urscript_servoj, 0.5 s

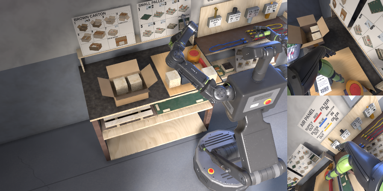R joints 4 52 27 129 -111 55 -88, 465 -300 321, 52 84 -15, 84 -54 -9, 96, tips 15 -12 123, 21 106 124, 4 106 125, -13 107 122, -28 104 102. L joints 121 36 -109 86 -99 88 -35, 606 230 292, 48 -30 -83, -9 -95 29, 91, tips 15 7 125, 21 -97 127, 4 -101 125, -13 -102 122, -28 -101 104. Torso joints 330. Base. Camera -742 839 1481, 62 -15 -77, -30 -95 -6
servoj([0.0705, 0.9157, 0.4635, 2.2517, -1.9438, 0.9608, -1.5412]) # right
rq_move(0) # right
set_thumb([0.015, -0.012, 0.123]) # right
set_index([0.021, 0.106, 0.124]) # right
set_middle([0.004, 0.106, 0.125]) # right
set_ring([-0.013, 0.107, 0.122]) # right
set_little([-0.028, 0.104, 0.102]) # right
servoj([2.1087, 0.6219, -1.9023, 1.5012, -1.7197, 1.5373, -0.6037]) # left
rq_move(13) # left
set_thumb([0.015, 0.007, 0.125]) # left
set_index([0.021, -0.097, 0.127]) # left
set_middle([0.004, -0.101, 0.125]) # left
set_ring([-0.013, -0.102, 0.122]) # left
set_little([-0.028, -0.101, 0.104]) # left
set_torso([0.330])
set_base([0.000, 0.000, 0.0000])

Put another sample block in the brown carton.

servoj([0.0731, 0.9176, 0.4621, 2.2523, -1.9439, 0.9620, -1.5383]) # right
servoj([2.1771, 0.2391, -1.9252, 1.5733, -1.4042, 1.7530, -0.3202]) # left
set_index([0.021, -0.101, 0.126]) # left
set_middle([0.004, -0.100, 0.125]) # left
set_base([0.000, 0.000, 0.0001])
